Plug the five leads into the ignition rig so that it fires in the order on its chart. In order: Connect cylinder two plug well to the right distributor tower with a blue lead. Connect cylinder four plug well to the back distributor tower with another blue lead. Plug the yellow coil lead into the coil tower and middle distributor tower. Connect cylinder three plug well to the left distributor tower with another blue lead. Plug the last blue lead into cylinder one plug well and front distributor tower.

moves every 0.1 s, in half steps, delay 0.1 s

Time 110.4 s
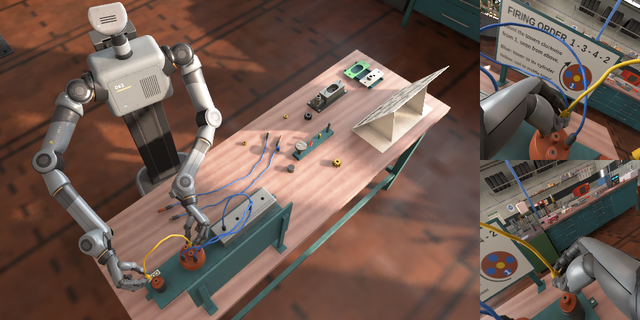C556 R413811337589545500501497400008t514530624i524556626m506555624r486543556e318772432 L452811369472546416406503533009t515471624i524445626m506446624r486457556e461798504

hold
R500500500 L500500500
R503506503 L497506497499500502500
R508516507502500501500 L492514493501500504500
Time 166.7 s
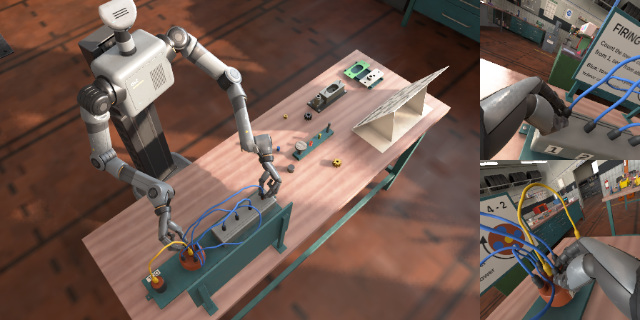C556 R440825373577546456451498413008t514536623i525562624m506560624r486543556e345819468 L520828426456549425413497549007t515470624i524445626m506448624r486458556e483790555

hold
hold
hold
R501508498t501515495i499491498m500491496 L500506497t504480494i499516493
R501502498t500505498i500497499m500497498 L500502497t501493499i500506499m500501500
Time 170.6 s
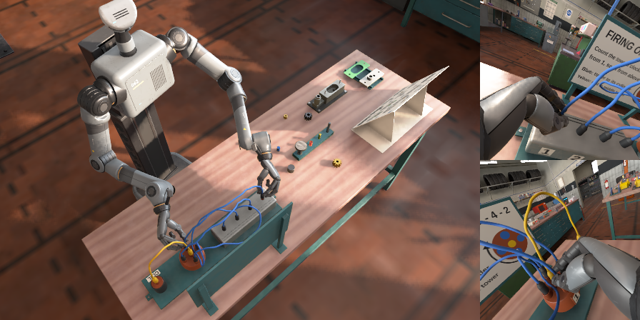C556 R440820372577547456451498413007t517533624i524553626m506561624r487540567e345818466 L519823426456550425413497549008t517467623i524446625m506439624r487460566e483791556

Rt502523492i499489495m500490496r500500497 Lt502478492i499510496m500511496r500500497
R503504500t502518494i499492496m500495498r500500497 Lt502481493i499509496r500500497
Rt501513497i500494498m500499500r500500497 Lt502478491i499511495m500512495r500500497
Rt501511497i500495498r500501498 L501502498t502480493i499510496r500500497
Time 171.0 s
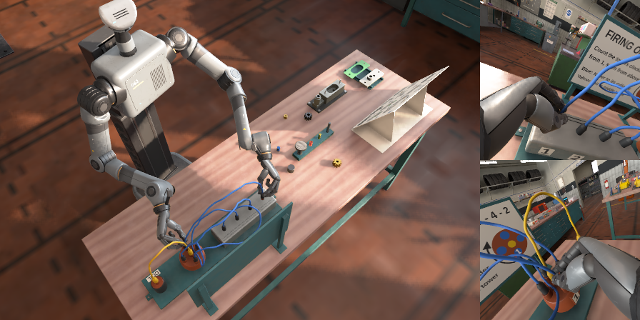C556 R440820372577547456451498413002t517535624i524551625m506556623r487540564e345818466 L518823426456550425413497549005t517464623i524446624m506439624r487460562e483791556

Rt501509498m500500501 Lt502478491i499512495m500513494r500500497
R503506500t501509497m500499500 L500504500t502479492i499511496m500512495
Rr500500501 Lt502480493i499510496r500499498
R503510500t501510498 L500508500t502479492i499511495
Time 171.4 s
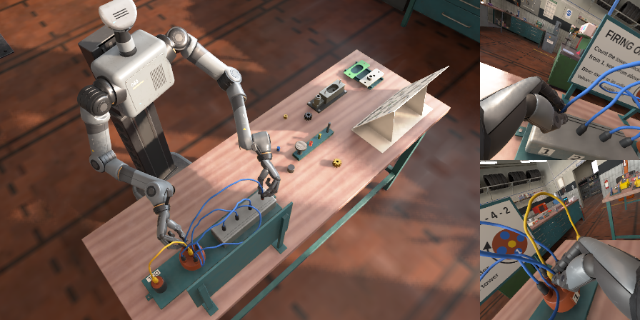C556 R440820372577547456451498413002t517535624i524551625m506557623r487541562e345818466 L519823426456550425413497549004t517464623i524446624m506439624r487460559e483791556

R503514500 L501512498t503476490i499513494m500514494r500499499
R503518500 L501520498t503473488i499515494m500516493r500499499
R503522497 L503526500t503472487i499515493r500499499
R504528495m500498500 L504532498r500499499
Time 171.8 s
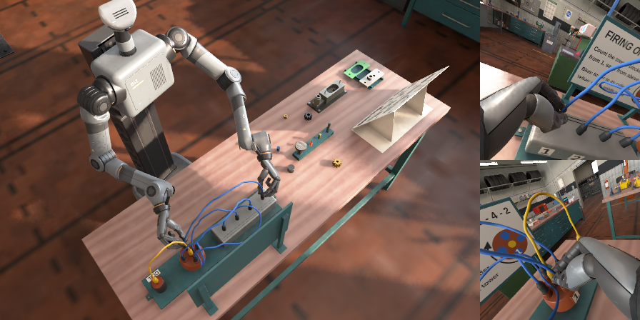C556 R440820373577546456451498413002t517536624i524552625m506557624r487541563e345818466 L518823426456549425413497549004t518464623i524446624m506440624r487458557e483791556

R505532494 L503536497
R505536494t500510497 L503536497
R505540494i499493498m500497499 L505538497
R507544492 L505538494
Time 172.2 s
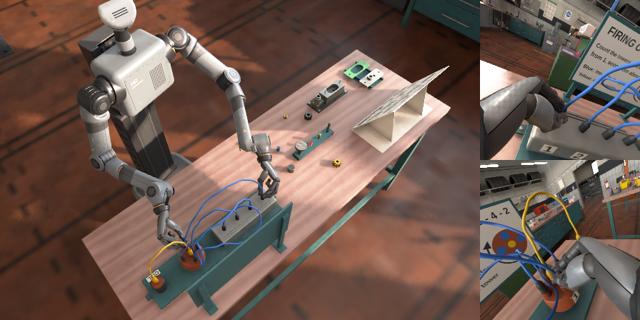C556 R440821373577545455451497413002t517536624i524552625m506557624r487541563e345819467 L518826426456549425413498549004t518463623i524446624m506439625r486458556e482791555

R507548492m500497499 L504540495
R508548491 L507542495
R508548491t500511497i499491497
Rt499509498i499491497
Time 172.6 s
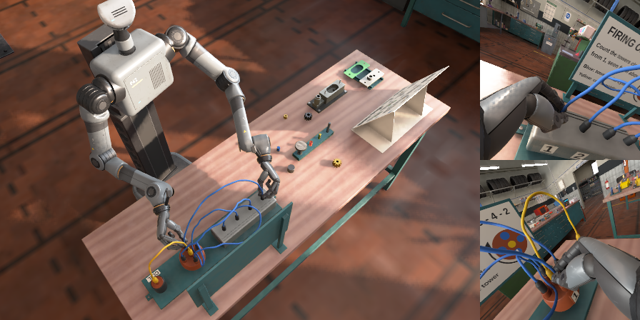C556 R440821373578544455451497413002t518537624i524554626m506558625r487541563e346819467 L519827426456548424413499549004t518463623i524446624m506440624r486457556e482790553

hold
hold
hold
hold
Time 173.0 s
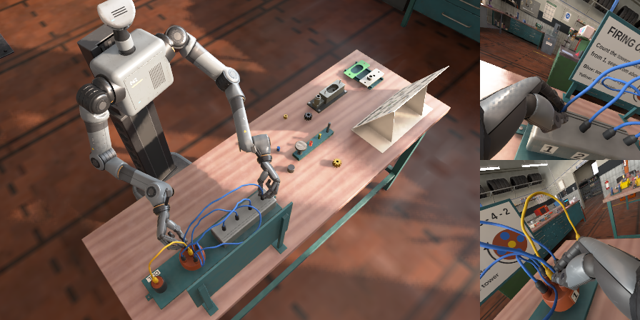C556 R440821373578544455451497413002t519537624i524554626m506558625r487541563e346819467 L519827426456548424413499549004t518463623i524446624m506440624r486457556e482790553

hold
R508532491t499506498i499493498m500498499r500500501 L505530494t502475489i499513495m500514494r500500501
R508520491t498499499i500502500m500503500r500499502e497496492 L505518494t500489496i500502498m500505497r500501504e502500507
R509510489t498491499i501510500m500508500r500499503 L505510497t499506500i501490501m500495500r500500507e505496507
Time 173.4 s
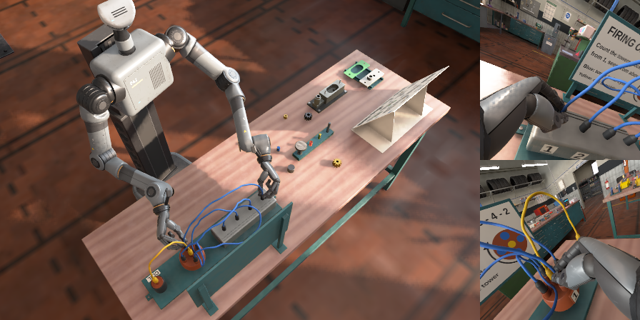C556 R440821373578544455451497413002t519537624i524554626m506558625r487541563e346819467 L519827426456548424413499549004t518463623i524446624m506440624r486457557e482791554

R509504492t498489499i501514499m500510500r500500503 L505502497t499511500i501486500m500492500r500502508e503496505
R507498495t498489500i501513498r500500502 L505500497t498512501i501487501m500491501r500502506
R500494500i501508498 L503498500t498510501m500495501
R489494507t500498500 L501494508t499503500m500499500
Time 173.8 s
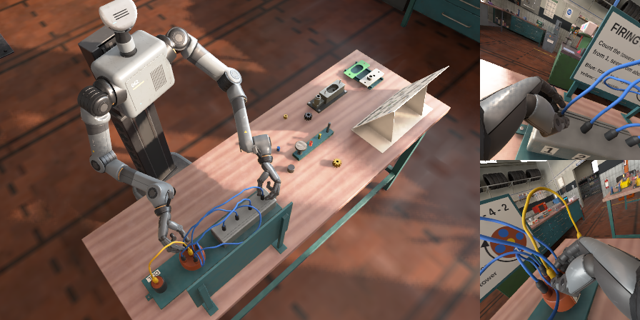C556 R441822372577547456451498413023t517527623i525566625m506567624r487540566e346818465 L520827425456550425413496549023t517473623i525434625m506432624r487460565e483790555

R480494511 L505494515t500499500
R474494515 L509494521
R470492519i500499500 L508494528
R461486533 L500488543
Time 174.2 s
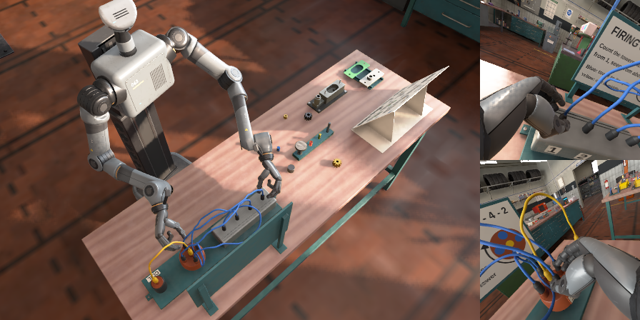C556 R437820374577547456451498413027t516525623i526569624m506568624r487540567e342818467 L520826428456550425413497549028t517476624i525431625m506431624r487460566e484790558

R450482549500498500500e445494537 L487482555
R439478559500492500500e424484540 L473476569
R435480557500484500500e411474542 L467472575500498500500
R441488544501476498500e405458531 L475470581499494502500
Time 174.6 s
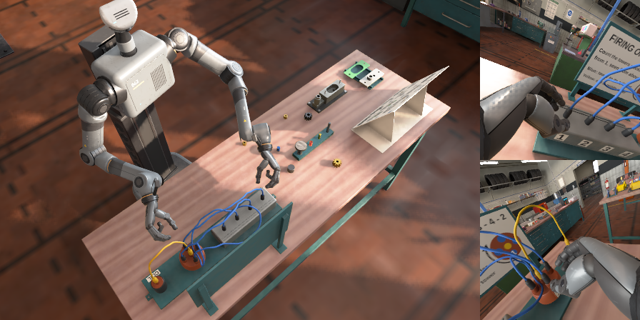C556 R427816383577547458453498412027t516525623i525568624m506568624r487540567e330817475 L518822439456550425413497549027t517475624i525431625m506431624r487460566e484793571

R450496531501468498500e402444513 L490472586499490502500
R458500522501464498500e406434499 L503474589497486500500
R463502516501464498500e417428487 L511478591497484500500
R468502512500464500500e426422476 L514486594497484500500
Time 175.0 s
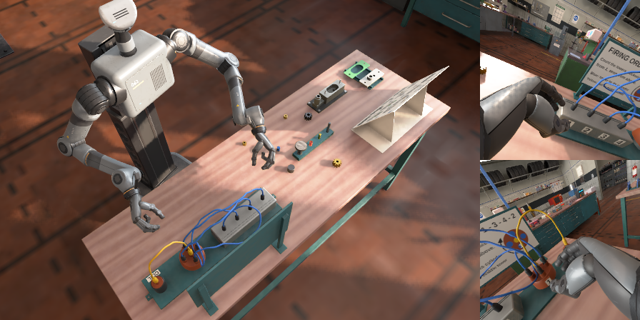C556 R415815392585547477474499403027t516525623i525568624m506568624r487540567e309805479 L516816459463549422409497541027t517475624i525431625m506431624r487460566e479797591

R471502509501464498500e435416468 L516494595497484500500
R472504508501464498500e447412463 L517498594497484500500
R472506508498464499500 L517504594496482499500
R472506505500464500500 L516510592496482499500
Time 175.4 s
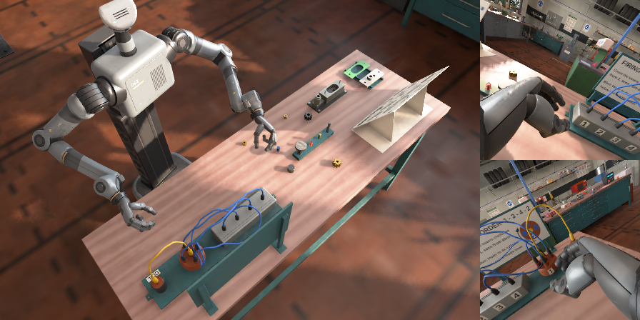C556 R409815396589546502502500400027t516525623i525568624m506569624r487540567e295787472 L520813479473548417404498530027t517475624i525431625m506431624r487460566e470797608

R474504506501466498500 L515512587497484500500
R479502506501470498500 L514514573497486500500
R483504504501474498500 L512514560497488500500
R486502504500480500500 L509512548500492500500
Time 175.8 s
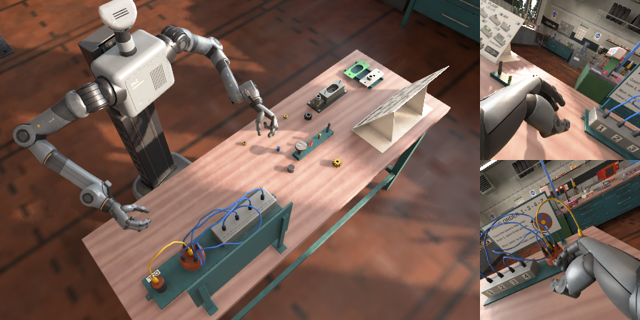C556 R403817398585546525528500404027t516525623i525568624m506569624r487540567e290769463 L523815498484546413402499517027t517475624i525431625m506431624r487460566e458797620

R492502503500486500500 L505508534500494500500
R496502502 L503504518
R497500500500498500500
hold
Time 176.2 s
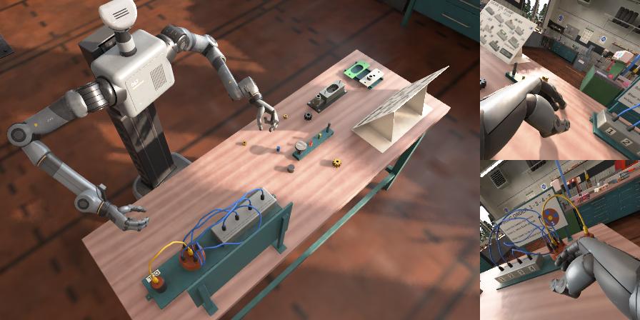C556 R401817399582545534539500408027t516525623i525568624m506569624r487540567e290763458 L525817506489546412401499513027t517475624i525431625m506431624r487460566e453797624

hold
hold
hold
hold
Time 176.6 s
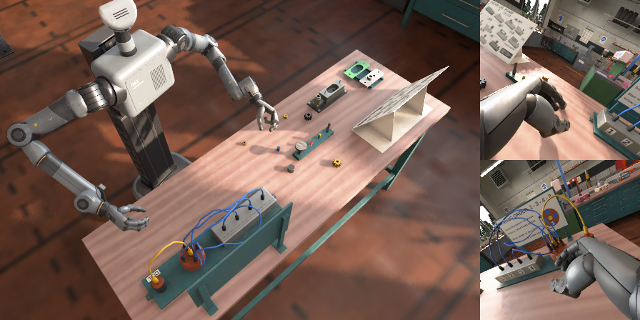C556 R401817399582546535539500408027t516525623i525568624m506569624r487540567e290762458 L525817506488546412401499513027t517475624i525431625m506431624r487460566e453797624

hold
hold
hold
hold
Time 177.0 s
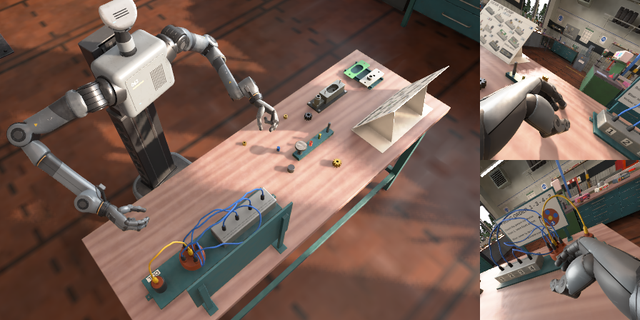C556 R401817399582546535539500408027t516525623i525568624m506569624r487540567e290762458 L525817506488546412401499513027t517475624i525431625m506431624r487460566e453797624

done
